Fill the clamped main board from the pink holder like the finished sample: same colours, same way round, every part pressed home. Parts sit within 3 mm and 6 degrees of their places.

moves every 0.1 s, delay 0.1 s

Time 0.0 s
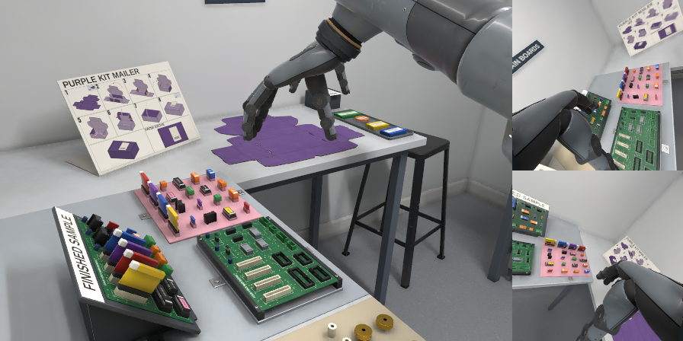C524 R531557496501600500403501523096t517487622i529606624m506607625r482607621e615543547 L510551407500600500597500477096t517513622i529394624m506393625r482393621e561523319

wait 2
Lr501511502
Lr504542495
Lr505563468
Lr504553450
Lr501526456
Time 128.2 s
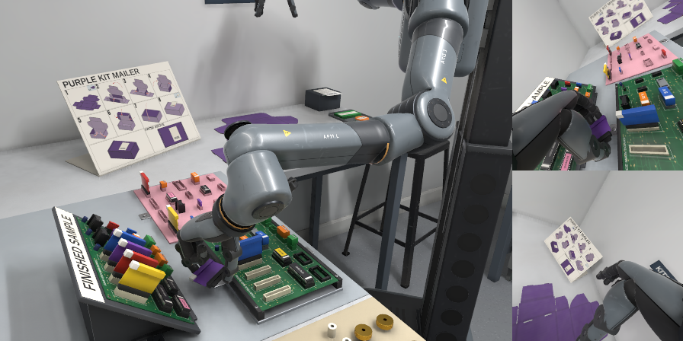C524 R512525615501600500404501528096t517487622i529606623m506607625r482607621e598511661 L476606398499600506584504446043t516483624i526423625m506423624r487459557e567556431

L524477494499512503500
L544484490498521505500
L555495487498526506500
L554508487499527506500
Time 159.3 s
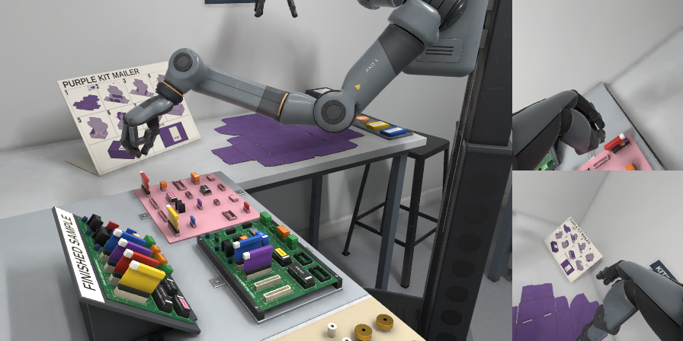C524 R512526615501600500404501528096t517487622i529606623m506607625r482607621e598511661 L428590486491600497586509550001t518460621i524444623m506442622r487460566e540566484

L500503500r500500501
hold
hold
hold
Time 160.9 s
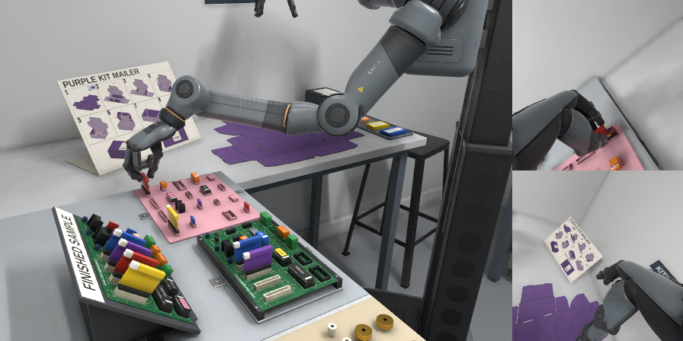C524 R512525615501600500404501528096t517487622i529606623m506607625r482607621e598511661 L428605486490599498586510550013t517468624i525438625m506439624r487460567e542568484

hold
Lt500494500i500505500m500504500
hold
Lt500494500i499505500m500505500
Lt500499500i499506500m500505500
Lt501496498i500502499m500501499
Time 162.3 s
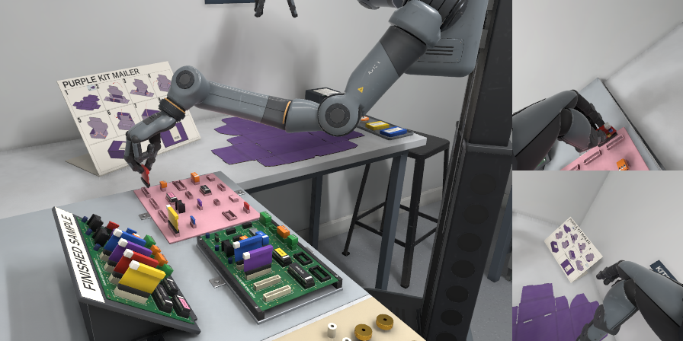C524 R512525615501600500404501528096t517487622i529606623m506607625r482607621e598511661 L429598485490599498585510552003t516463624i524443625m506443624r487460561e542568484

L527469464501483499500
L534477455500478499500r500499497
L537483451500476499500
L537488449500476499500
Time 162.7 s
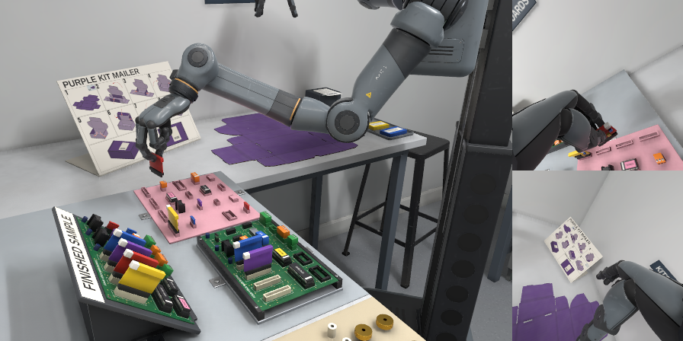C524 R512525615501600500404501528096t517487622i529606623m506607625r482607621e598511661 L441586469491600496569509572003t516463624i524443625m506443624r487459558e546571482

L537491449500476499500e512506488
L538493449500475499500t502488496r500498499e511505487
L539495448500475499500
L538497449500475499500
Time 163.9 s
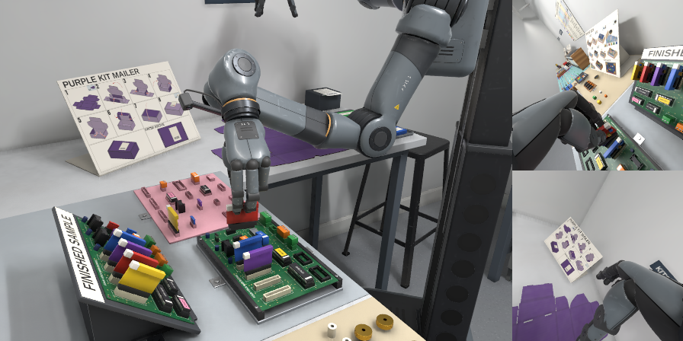C524 R512525615501600500404501528096t517487622i529606623m506607625r482607621e598511661 L491583405498600493469506595003t517463624i524443625m506443624r486457556e556575472

L522530470499486499500
L513533483499492500500
L505525493
L501515499499499500500
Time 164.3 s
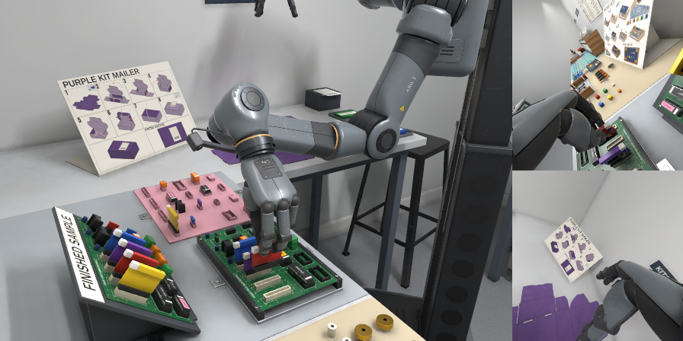C524 R512525614501600500404501528096t517487622i529606623m506607625r482607621e598511661 L499595394500600493452506588003t517463624i524443625m506443624r486457556e557575470

L500509501
L499505501
hold
L500501500
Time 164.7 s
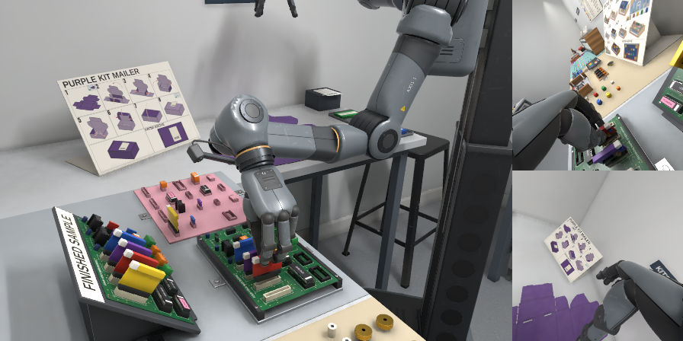C524 R512525615501600500404501528096t517487622i529606623m506607625r482607621e598511661 L499598394500600492452507587003t517463624i524443625m506443624r486457556e558576470

hold
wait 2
L500501500500499499500
hold
L500501500500499499500
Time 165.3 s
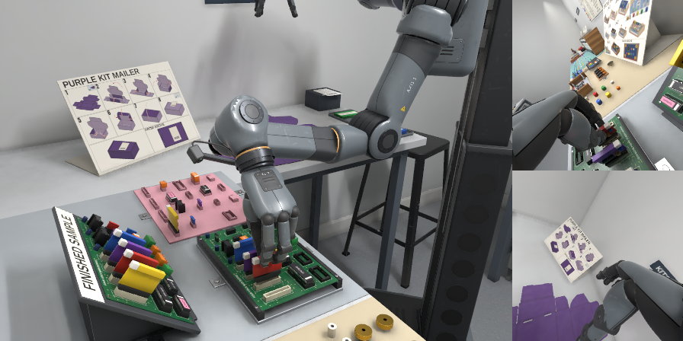C524 R512525615501600500404501528096t517487622i529606623m506607625r482607621e598511661 L499599394500600492451507587003t517463624i524443625m506443624r486457556e558576470

L500501500
L500502500
L500503500
hold
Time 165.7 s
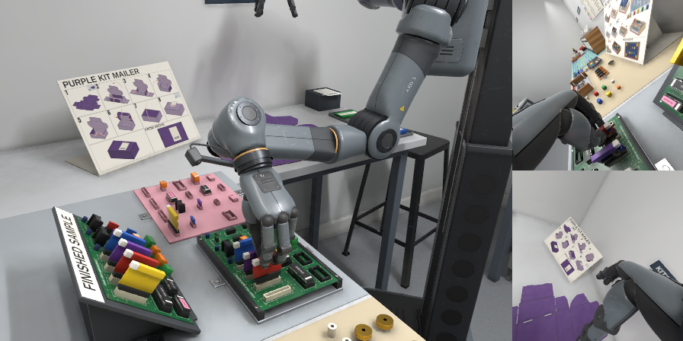C524 R512525615501600500404501528096t517487622i529606623m506607625r482607621e598511661 L499599394501600492451508587003t517463624i524443625m506443624r486457556e558575470

L500503500
L500504500
L500505500
hold
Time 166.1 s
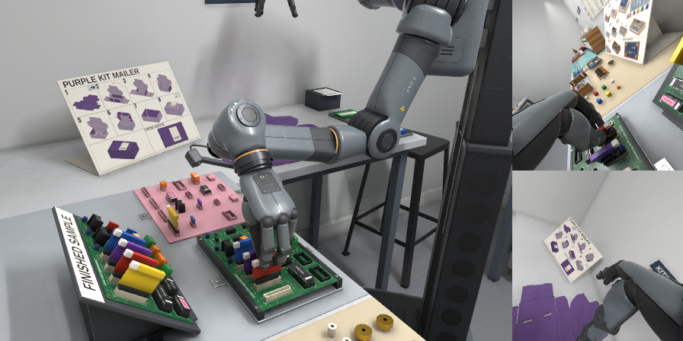C524 R512525615501600500404501528096t517487622i529606623m506607625r482607621e598511661 L499600394501600492451508587003t517462623i524443625m506443624r486457556e558575470

L501504500
hold
hold
hold
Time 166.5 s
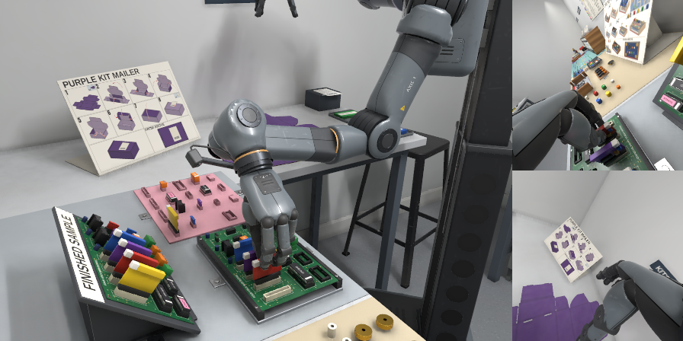C524 R512525615501600500404501528096t517487622i529606623m506607625r482607621e598511661 L499600394501600492451508587003t517462623i524443625m506443624r486457556e558575470

L500506500t503481492i499510496m500509495r500501501
L500508500t504474488i499514494m500512493
L500510500t504474488
L501511500m500512494
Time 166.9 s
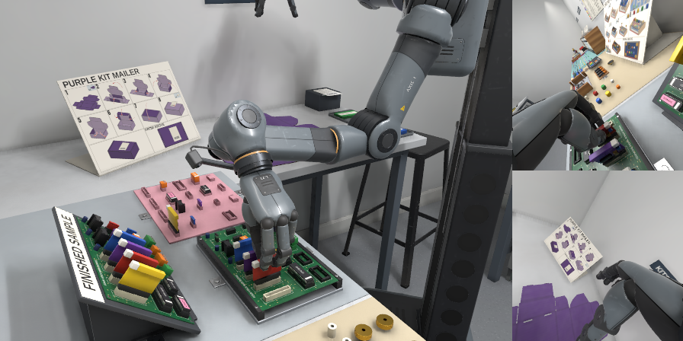C524 R512525615501600500404501528096t517487622i529606623m506607625r482607621e598511661 L499600394501600492451508587002t517462623i524443624m506443624r486457557e558575470

L501512500r500499499
L501512500
L500512500
L500511500
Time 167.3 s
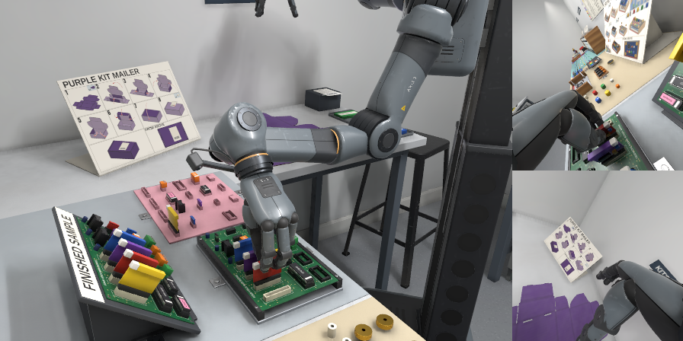C524 R512525615501600500404501528096t517487622i529606623m506607625r482607621e598511661 L499601394501600491451508587002t517461623i524443624m506443623r486457556e558576471

L500508500
L500504500
L500502499
L500501500
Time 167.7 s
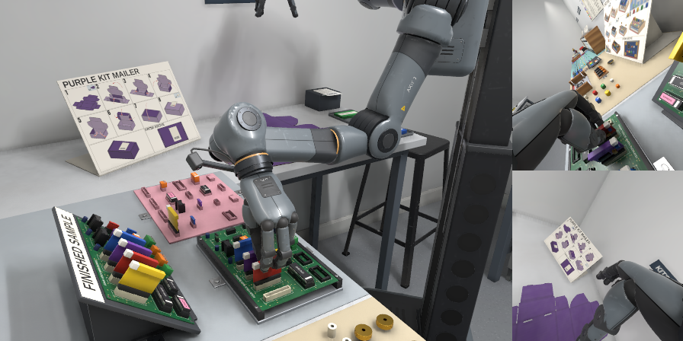C524 R512526615501600500404501528096t517487622i529606623m506607625r482607621e598511661 L499601394501600492451508587002t517461623i524443624m506443623r486457556e558576471

L500500500
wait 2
Lt502486495i499507497m500506497
Lt500499500i500501500m500501500
Lt500501500i500499500m500499500
Lt500502500i500499500m500499500
Li500498500m500498500
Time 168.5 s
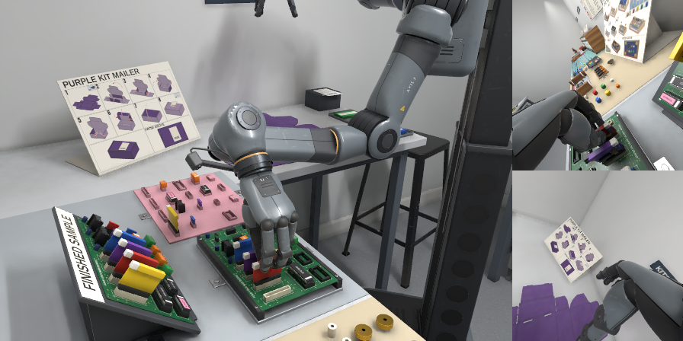C524 R512525615501600500404501528096t517487622i529606623m506607625r482607621e598511661 L499601394501600492451508587005t516463623i525442625m506442624r486457556e558576471

Li500499500
L500498500
L501493500m500501500
L500489500
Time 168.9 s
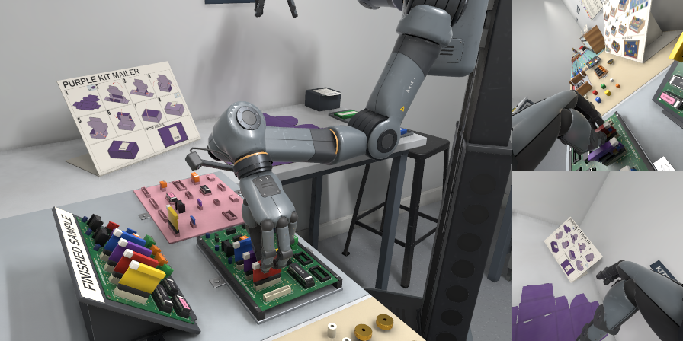C524 R512525615501600500404501528096t517487622i529606623m506607625r482607621e598511661 L499601394501600492451507587008t516464623i525440625m506440624r486457556e558576471

L500487500
L500490499t500501500r500501502
Lt500502500m500499500r500502506
L500499500r500503506
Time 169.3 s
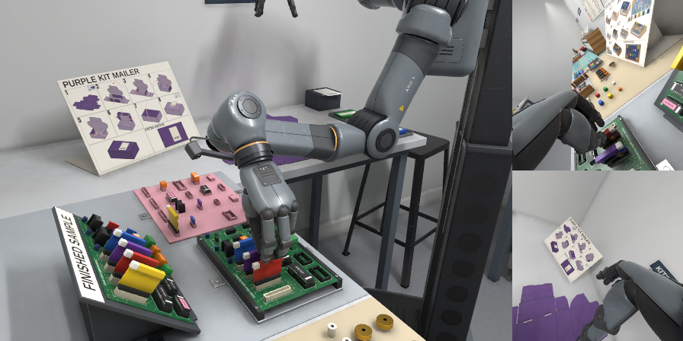C524 R512525615501600500404501528096t517487622i529606623m506607625r482607621e598511661 L499596394501600492451507587007t516465623i525440625m506441624r486457557e557575470

Lr500502507
Li500499500r500501505
L498499504500503500500t500506500i501494500m500494500
L492496512500508500500r500500502
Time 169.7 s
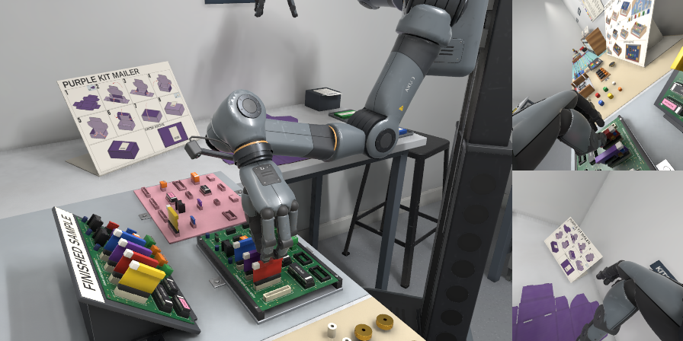C524 R512525615501600500404501528096t517487622i529606623m506607625r482607621e598511661 L499596394501600492451507587010t516466623i525440625m506440624r487460565e557575470

L484495524500515500500
L476496537499522500500
L471497546499528500500
L467498551500532500500e515507514
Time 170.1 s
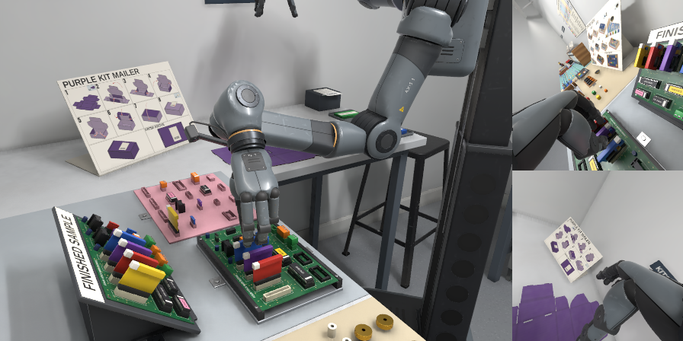C524 R512525615501600500404501528096t517487622i529606623m506607625r482607621e598511661 L491594406500600491475509596021t516472623i525434625m506434624r487460566e560577474

L466500552500533500500e517506501
L465501553500534500500e519504483
L466503552500534500500e516501472
L467505552501533500500e508499480
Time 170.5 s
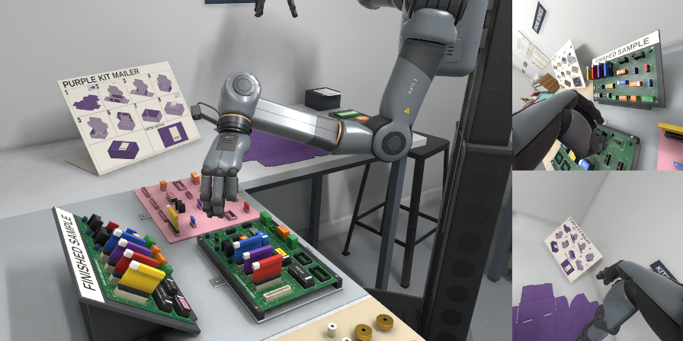C524 R512525615501600500404501528096t517487622i529606623m506607625r482607621e598511661 L475594428496599490524510597021t516472623i525434625m506434624r487460566e566579475

L466507553501534500500e501499492
L465507554501534501500e497498497
L466509551501532501500
L469512546501529501500
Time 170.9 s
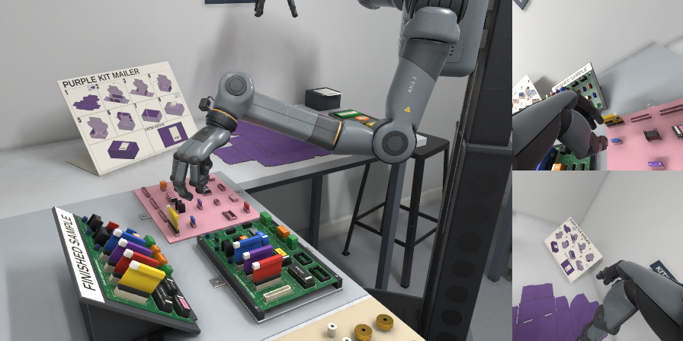C524 R512525615501600500404501528096t517487622i529606623m506607625r482607621e598511661 L461597451492599493567510573021t516472623i525434625m506434624r487460566e568579470

L477515535501523501500
L486514521501514501500
L493511509501507500500
L497507503
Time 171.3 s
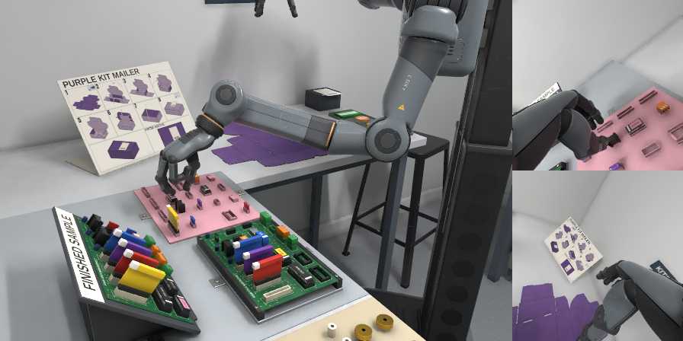C524 R512525615501600500404501528096t517487622i529606623m506607625r482607621e598511661 L452603464491599496585510552021t516472623i525434625m506434624r487460566e565578469

L499505500
L500503500
hold
hold
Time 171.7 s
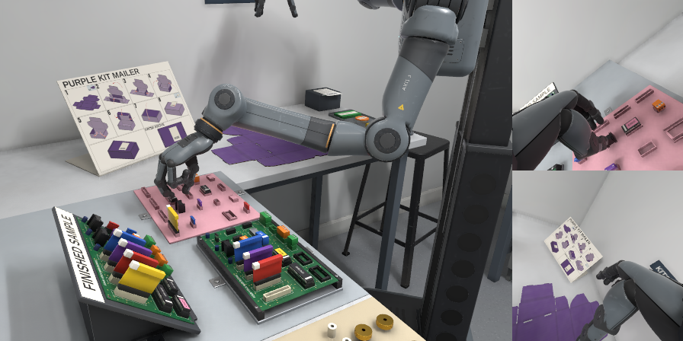C524 R512525615501600500404501528096t517487622i529606623m506607625r482607621e598511661 L451605465491600497586510551021t516472623i525434625m506434624r487460566e565578469

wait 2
L500508500500501500500
L500515501
L501516501500501501500
L501513500
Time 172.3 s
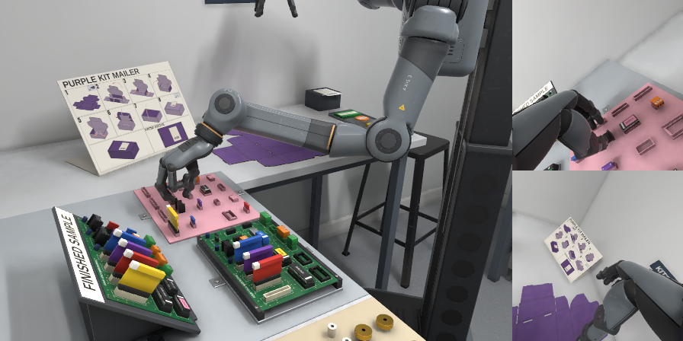C524 R512525615501600500404501528096t517487622i529606623m506607625r482607621e598511661 L451608465491600497586509550021t516472623i525434625m506434624r487460566e566578470

L501509500
L500506500
hold
L500502500
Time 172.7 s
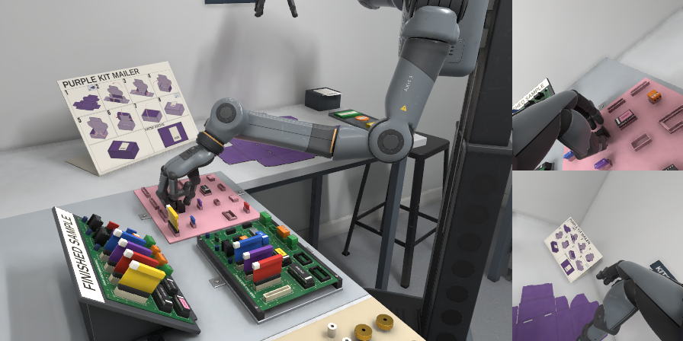C524 R512525615501600500404501528096t517487622i529606623m506607625r482607621e598511661 L451612465490599497586510549021t516472623i525434625m506434624r487460566e567578470

hold
hold
hold
Lt500496500i500505500m500504500
hold
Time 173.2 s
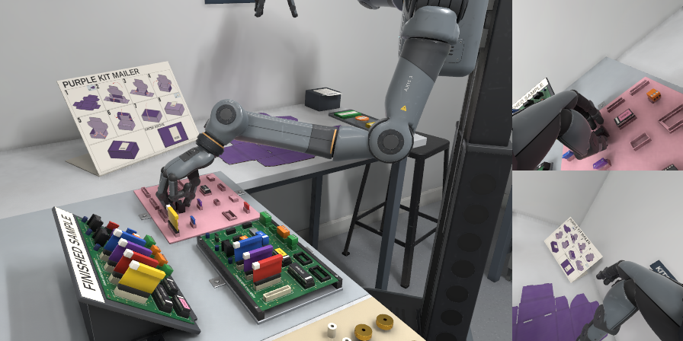C524 R512525615501600500404501528096t517487622i529606623m506607625r482607621e598511661 L451613465490599497586510549021t516472623i525434625m506434624r487460566e567578470

Li500505500m500504500
Lt500497500i500505500m500504500
Lt500497500i500505500m500504500
Li499505500m500504501
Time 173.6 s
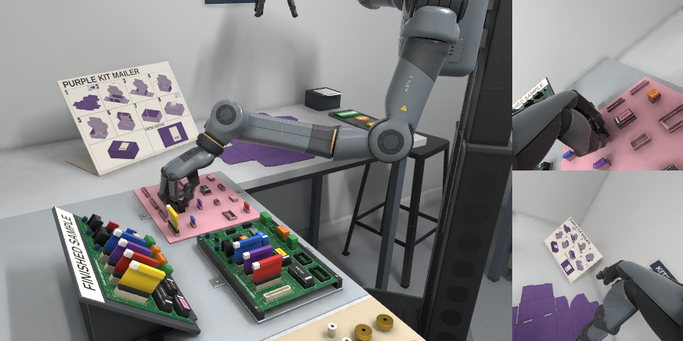C524 R512525615501600500404501528096t517487622i529606623m506607625r482607621e598511661 L451613465490599497586510549012t516468623i525440625m506439624r487460566e567578470

Lt501502500i500500499m500504500
Lt501498499i500503499m500500499
Lt501492498i500504498m500502498r500500499
Lt501486496i499507498m500503498r500500497
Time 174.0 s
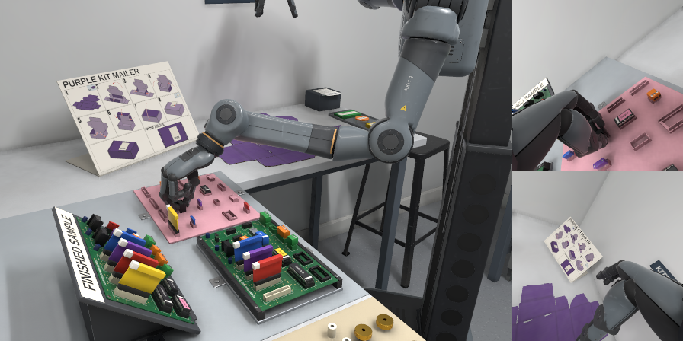C524 R512525615501600500404501528096t517487622i529606623m506607625r482607621e598511661 L451613465490599497586510549010t517469623i524442625m506442624r487460566e567578470

L500496499t501486496m500504498
L501488498i499507498m500505498r500500497
L506481490t502489497r500500497
L513477478500501499500r500500497
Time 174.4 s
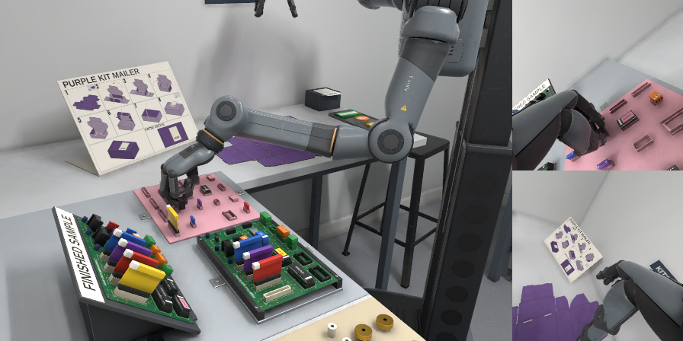C524 R512525615501600500404501528096t517487622i529606623m506607625r482607621e598511661 L452610464490599497586510549007t516466623i524442625m506442624r487460563e567578470

L520477465501502499500r500500497
L526481456501503500500
L530487449501503500500m500504498r500499497e529497471
L531493448500503499500
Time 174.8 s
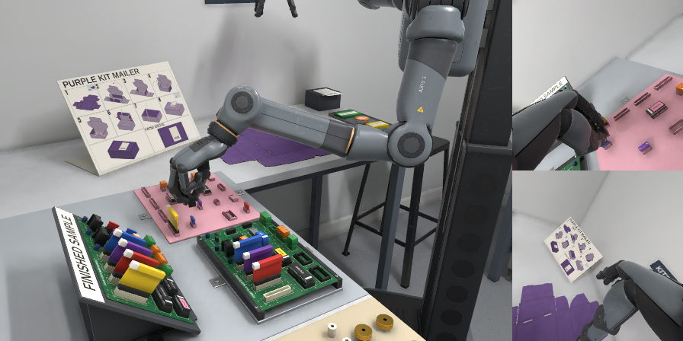C524 R512525615501600500404501528096t517487622i529606623m506607625r482607621e598511661 L461601449490599498588510546007t517466623i524442625m506442624r487460560e574578462

L529497452500503499500
L525501458t501488496r500499499
L518504469501501500500
L511506482500501500500
